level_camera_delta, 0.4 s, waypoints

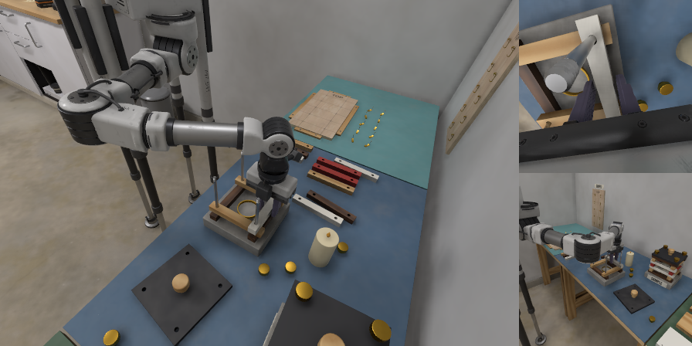R 53 522 419, 0 100 0, 86 0 -51, 31. Base. Camera 613, 4 69 73, 100 -6 0

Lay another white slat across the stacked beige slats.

R519404508500465500500 B500500500
